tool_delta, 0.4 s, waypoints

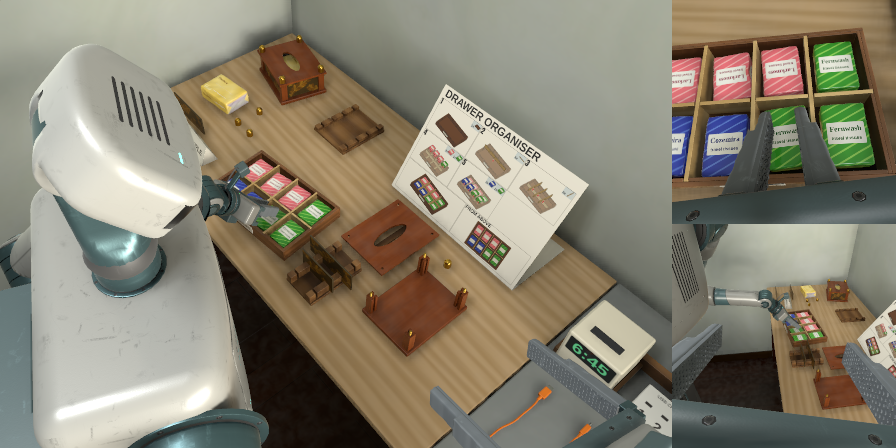R 172 624 290, -49 34 80, 87 14 48, 128. L -161 1141 971, 43 74 51, 77 0 -64, 24. Base. Camera 1205, 0 78 63, 100 0 0

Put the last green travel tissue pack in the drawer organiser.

R500500500 L486499516501500499500 B500500500
